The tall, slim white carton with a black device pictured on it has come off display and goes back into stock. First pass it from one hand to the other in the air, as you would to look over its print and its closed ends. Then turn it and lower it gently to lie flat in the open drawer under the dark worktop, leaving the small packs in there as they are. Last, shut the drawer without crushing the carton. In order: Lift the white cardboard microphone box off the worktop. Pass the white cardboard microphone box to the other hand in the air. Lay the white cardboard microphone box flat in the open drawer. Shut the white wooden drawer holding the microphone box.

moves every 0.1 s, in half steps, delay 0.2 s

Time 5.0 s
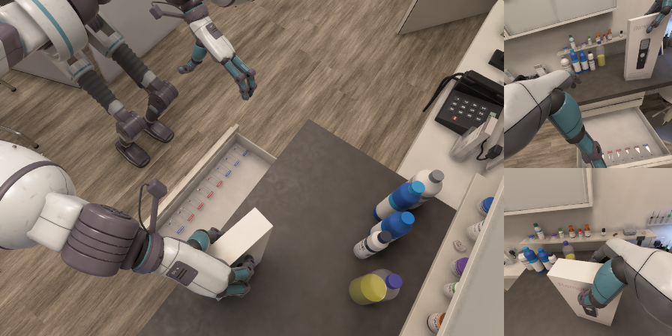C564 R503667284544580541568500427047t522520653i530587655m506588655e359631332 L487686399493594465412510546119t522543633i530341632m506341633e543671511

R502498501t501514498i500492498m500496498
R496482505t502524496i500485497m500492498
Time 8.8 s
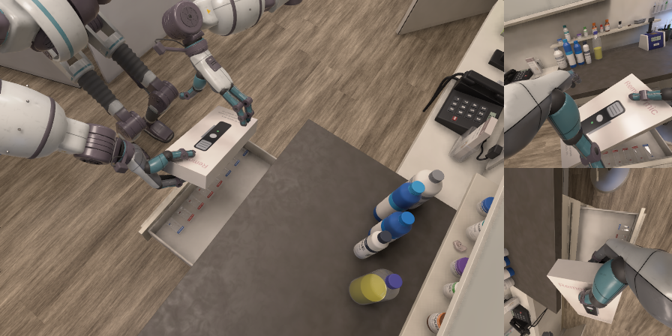C564 R471720356590520538495593464044t521523653i530586655m506587655e339607349 L486707391493593464412511546119t521545630i530340630m506340632e543683506

R499500502502500497500 L496556479496500502500e495540494
L494546482e495532494
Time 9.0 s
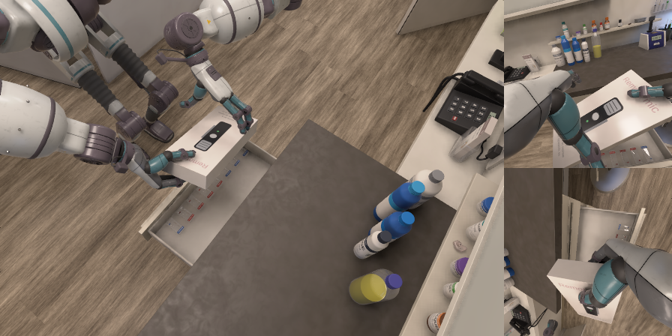C564 R471720356590520538495593464044t521523653i530586655m506587655e339607349 L485714388492592462411511545119t521545630i530340630m506340632e543687505

L495540486e495526491
L497532488e496520492
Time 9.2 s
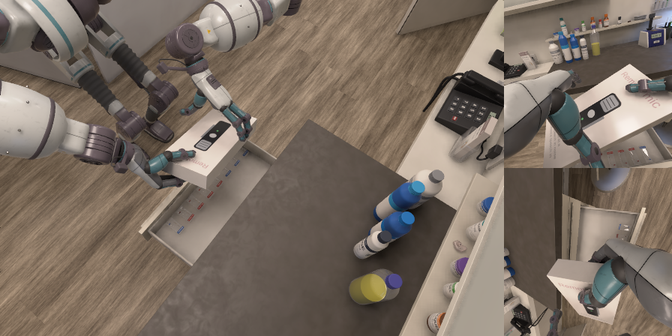C564 R471720356590519539496593464044t522523653i530586655m507587654e339608349 L485720386491592461411511545119t521545630i530340630m506340632e542691504

L496528489e496516492
L497516495
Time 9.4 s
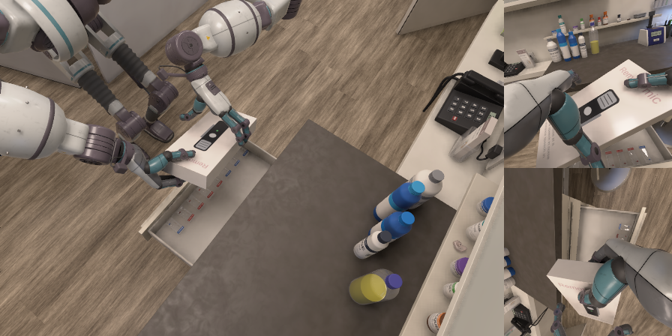C564 R470720356590519539496593464044t522523653i530586655m507587654e339608349 L484724384491592461411511545119t521545630i530340630m506340632e542694503

hold
R500498500
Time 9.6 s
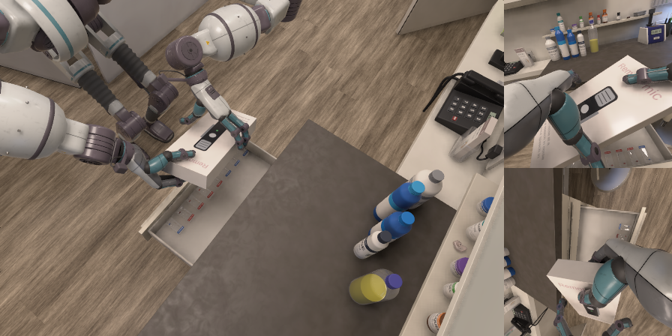C564 R471720356590519539496593464044t522523653i530586655m507587654e339608349 L484727383491592461411511545119t521545630i530340630m506340632e541696502

hold
Lt501498501i500503502m500502502
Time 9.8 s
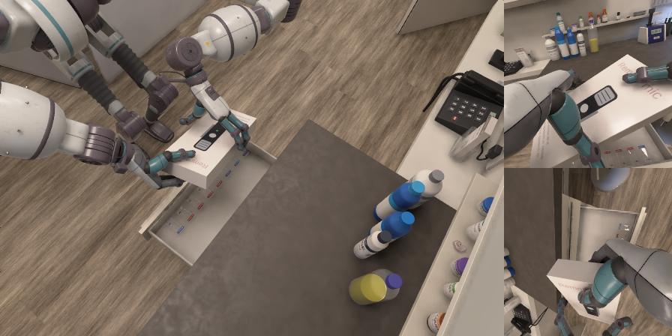C564 R471720356590519539496593464044t522523653i530586655m507587654e339608349 L484727383491592461411511545119t521545630i530340630m506340632e541696502

Lt501494504i500506505m500505505
Lm500505505
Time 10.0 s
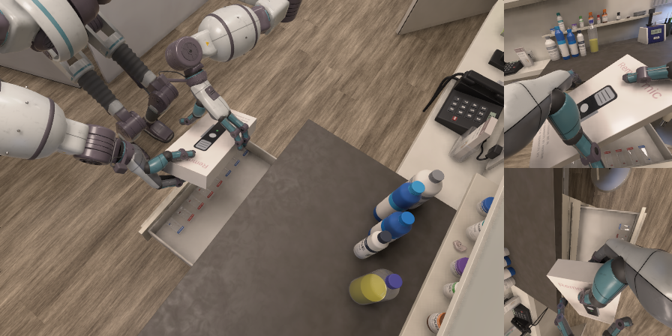C564 R471720356590519539496593464044t522523653i530586655m507587654e339608349 L484727383491592461411511545119t521545630i530340631m506340632e541696502

Lt500495505i500504505m500505505
Lt500496505i500504504m500505505
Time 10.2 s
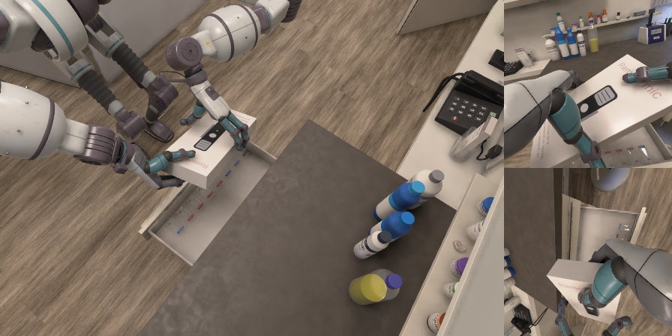C564 R471720356590519539496593464044t522523653i530586655m507587654e339608349 L484727383491592461411511545119t522541632i530344634m506343635e541696502

L500500500t500497505i500505505m500505505
Lt500497504i500506505m500506505
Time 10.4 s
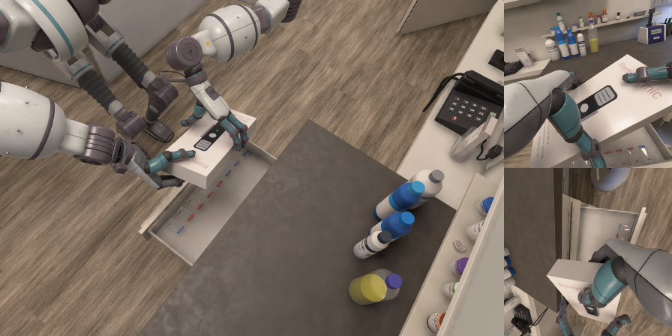C564 R471720356590519539496593464044t522523653i530586655m507587654e339608349 L484727383491592461411511545119t522538635i530346636m506346638e541696502

Lt500496503i500506504m500506504
Li500506504m500506504
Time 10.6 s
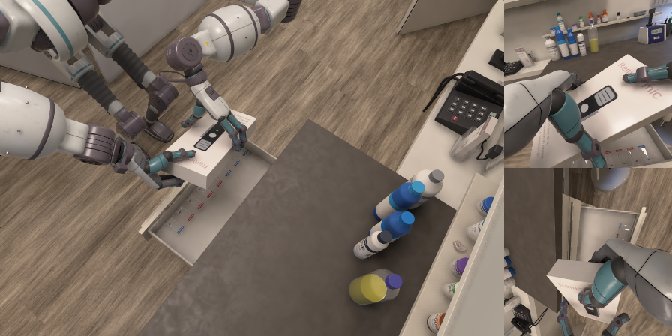C564 R471720356590519539496593464044t522523653i530586655m507587654e339608349 L484727383491592461411511545119t522536638i530349639m506349641e541696502

Lt500497501i500506504m500505504
Lt500498501i500499500m500505504
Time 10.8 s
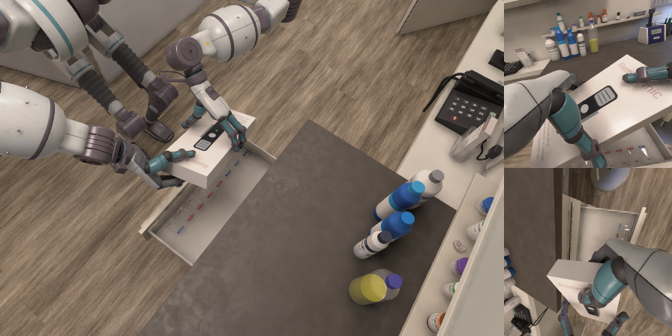C564 R471720356590519539496593464044t522523653i530586655m507587654e339608349 L484727383491592461411511545119t522534640i530352642m506353644e541696502

Lm500505504
Lm500506504
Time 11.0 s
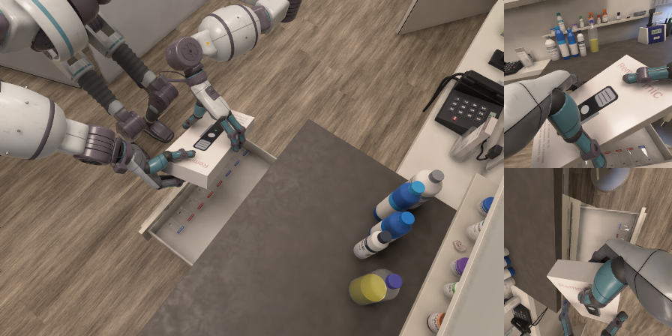C564 R470720356590519539496593464044t522523653i530586655m507587654e339608349 L484727383491592461411511545119t522533641i529355644m506356646e541696502

Lt500502499i500504502m500502500
Lt500495503i500510505m500504500
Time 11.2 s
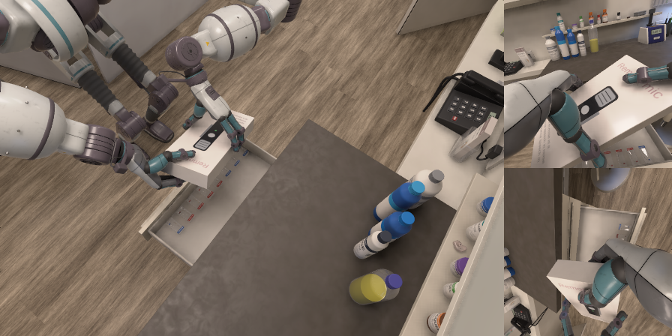C564 R471720356590519539496593464044t522522653i530586655m507587654e339608349 L484727383491592461411511545119t522531642i530353642m506358648e541696502

Lt500487506i500515506m500506500
Lt500484507i500513505m500507501
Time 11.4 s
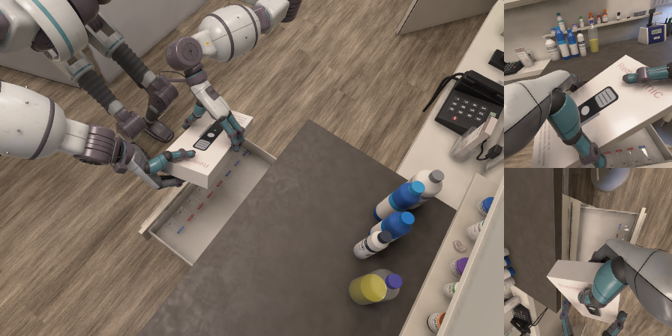C564 R471720356590519539495593464044t522522653i530586655m507587654e339608349 L484727383492592461411511545119t522532641i530354643m505359649e541696502

Lt500484507i500514506m500510503
Lt500482506i500515506
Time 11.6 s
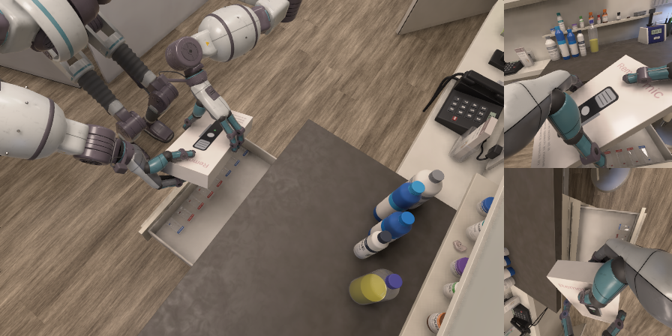C564 R470720356590519539496593464044t522522653i530586655m507587654e338608349 L484727383492592461411511545119t522529643i529359645m505361648e541696502

Lm501510503
hold
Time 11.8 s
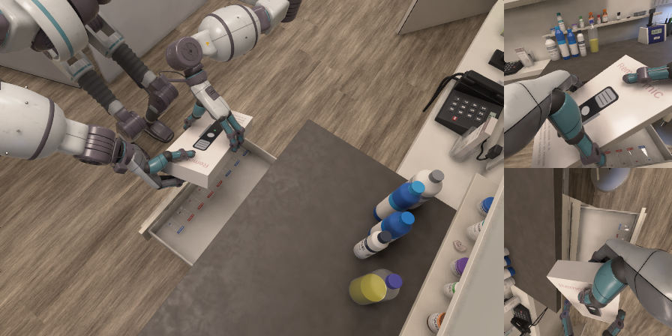C564 R470720356590519539496593464043t522523653i530586655m507587654e338608349 L484727383491592461411511545119t522528644i529359646m505361649e541696502

hold
R502502501500502500500t503516498i499490498m500495499
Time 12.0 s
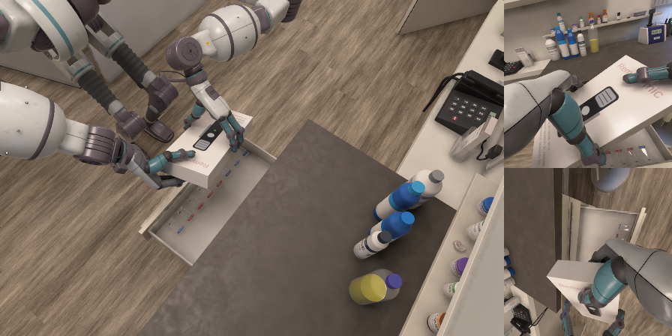C564 R470720356590519539495593464043t522523653i530586655m507587654e338608349 L484727383492592461411511545119t522526644i530359646m506361649e541696502

Rt500499500i500499500m500499500 L500502500
R502502501i500501500m500501500 L500504500
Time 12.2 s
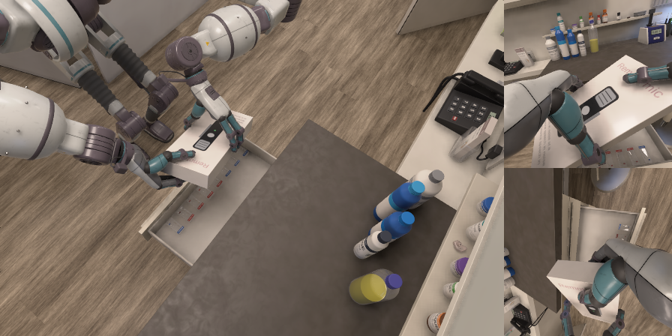C564 R470720356590519539495593464043t522523653i530586655m507587654e338608349 L484727383492592461411511545119t522526645i530359646m506361649e541696502

R500502500
R500504500t500501500i500501500m500501500 L498502499
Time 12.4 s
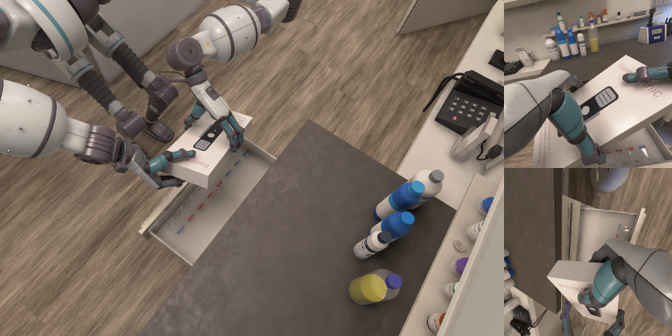C564 R471720356590520538495593464046t522521654i530586655m506587654e340606350 L484727383491592461411511545119t522525645i530360646m506362650e541696502

Rt500500499i500501500m500501500 Lt499487504i500515505m500510502
R500502503t500496500i500505500m500505500 L500502500
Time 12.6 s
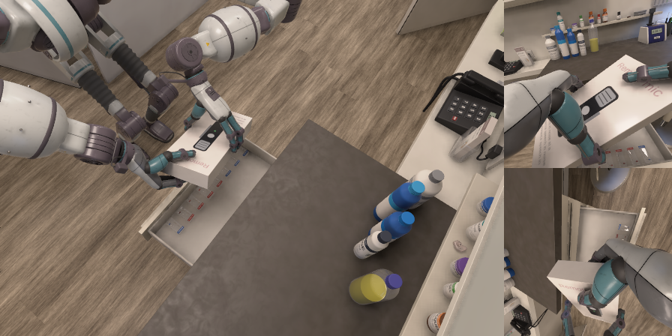C564 R471721356590520538495593464048t522520654i530588655m506589654e340607349 L484728383491592461411511545119t522525645i530360646m506362650e541697502

R498500499t500493499i500512499m500510500
R491494485t500492500i500516499m500514500 L500502500
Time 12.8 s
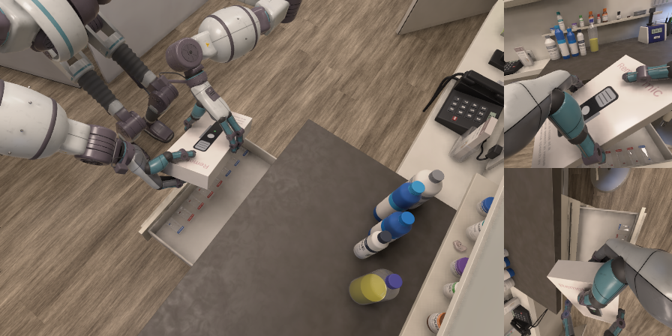C564 R471721356590519538495593464049t522520653i530589655m506589654e341607349 L484728383491592461411511545119t522525645i530360646m506362650e541697502

R482486468t500492500m499512500
R471478452t500491500i500510500m499510500 L497500500
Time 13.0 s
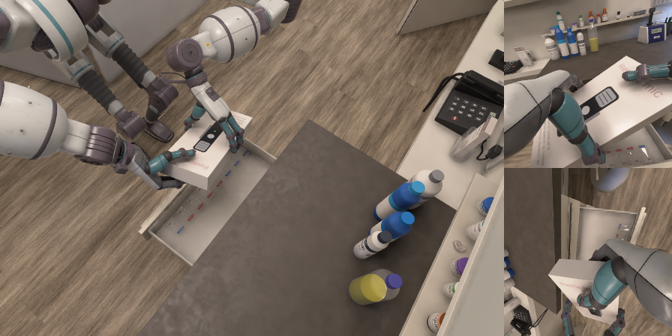C564 R470721356590519538495593464060t521516653i530596655m506596654e340607349 L484728383491592461411511545119t522525645i530360646m506362650e541697502

R466472440t500492500i500507500m500508500 L498504499
R460476434t500495500 L501522493504502498500
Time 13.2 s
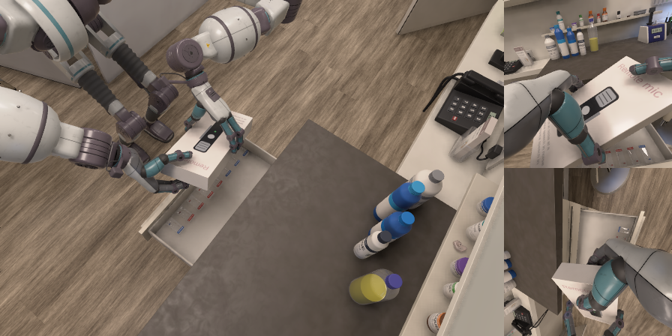C564 R468719351590519538495593464073t521511653i530604654m506604654e334611348 L484729383491592461411511545119t522525645i530360646m506362650e541697502

R459484430t500499500m500503500 L505544487510504497500e494508485
R455502427 L506570479518504496500e493512474
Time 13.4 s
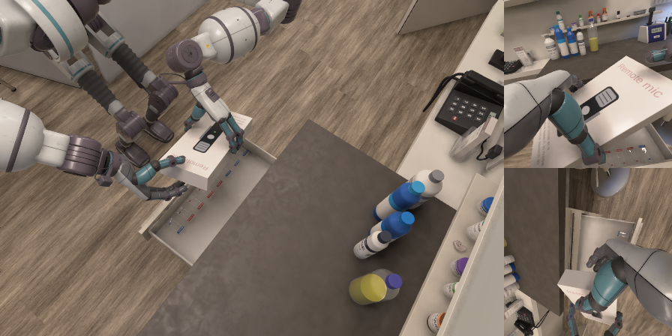C564 R464716345590519538495593464083t521506653i530609654m506609654e322619347 L484730383492592461411511545119t522525645i530360646m506362650e541698502

R453516427 L508588473521506496500e489518469
R453524430 L507598468522508494500e486522463
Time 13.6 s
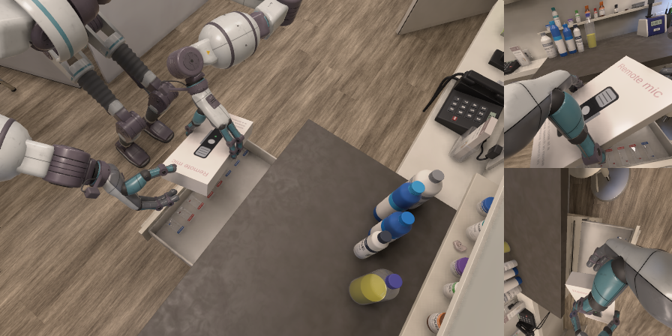C564 R459715337590519538495593464085t521505653i530610654m506610654e312628346 L485736381492594466412510547119t522525645i530360646m506362650e540699501

R460524438 L509600469523508493500e484524459
R469520453 L508600471525508494500t499489503e482524455
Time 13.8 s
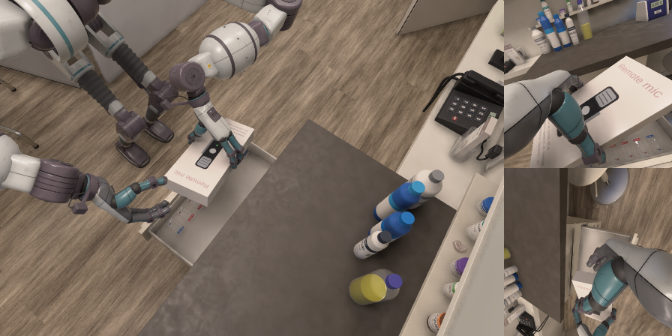C564 R454717329590519538495593465085t521505653i530610654m506610654e305636346 L485747378493596475414507550119t522525645i530360646m506362650e539701497

R477514467 L511602470524508496500e479526456
R488506483 L513598470519506495500e480526461
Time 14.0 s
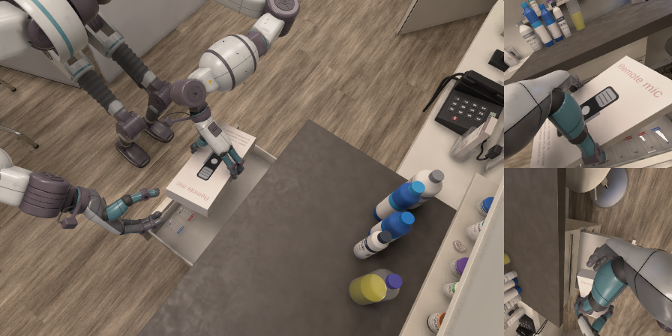C564 R450720323590519538495593465085t521506653i530610654m506610654e301643346 L486758375495599484415504553119t522525645i530360646m506362650e537703493

R495502496 L517594472514504495500e479530468
L521590473510504497500e481532475
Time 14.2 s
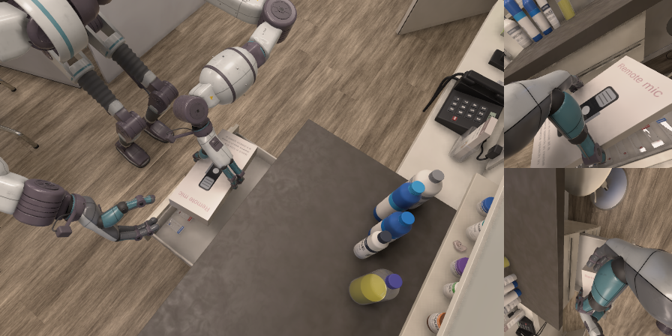C564 R448721320590519538495593464085t521506653i530610654m506610654e299645347 L488770372496600493417500556119t522524645i530360646m506362650e535706488

L525588474507504498500e482534481
L530582475504502498500e483534486
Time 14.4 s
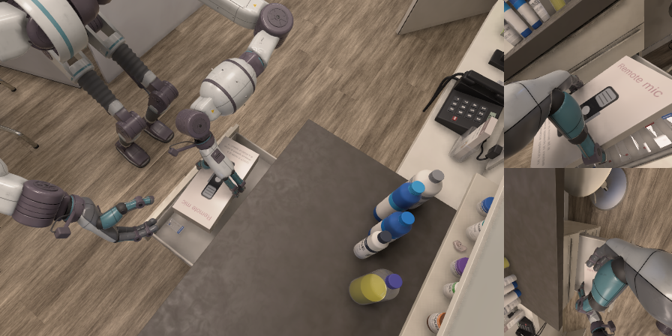C564 R448721319590519538495593464085t521506653i530610654m506610654e299646347 L490780369497600499418498557119t523524645i530360646m506362650e532710484

L530576478e483534492
L524560483e488528496
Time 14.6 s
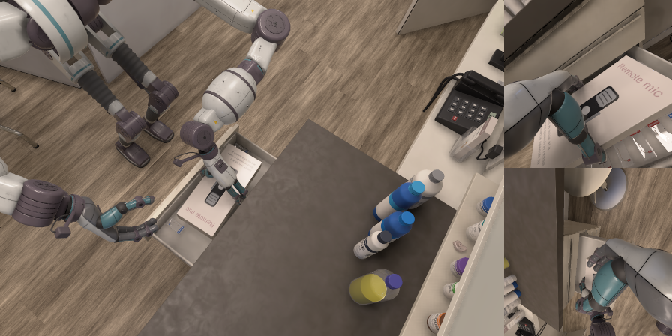C564 R448721319590519538495593464085t521506653i530610654m506610654e299645347 L492790366497600502419497558119t523524645i530360646m506362650e530713481

L517544488e491520498
L511520493
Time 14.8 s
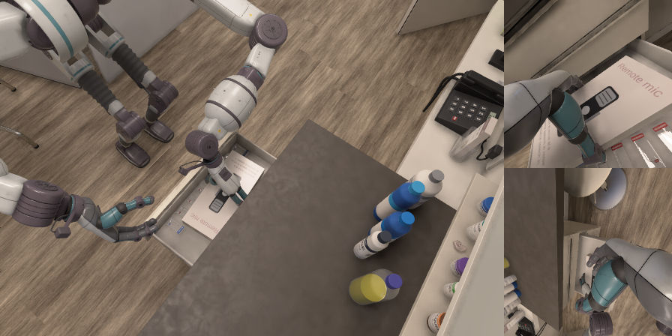C564 R448721319590519538495593464085t521506653i530610654m506610654e299645347 L496798364498600503419496558119t523524645i530360646m506362650e528717480

hold
Lt497490503i499516505m501511502
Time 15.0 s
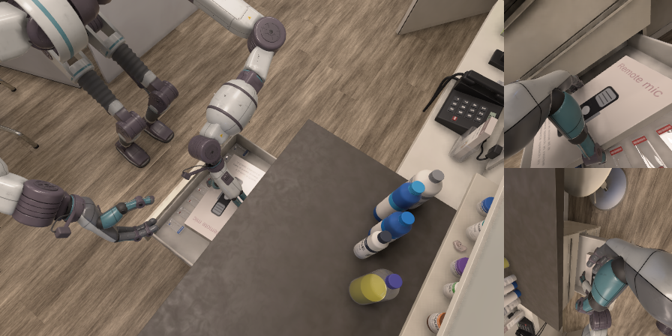C564 R448721319590519538495593464085t521506653i530610654m506610654e299645347 L497802363498600502419497558119t523524645i530360646m506362650e527719479

hold
hold
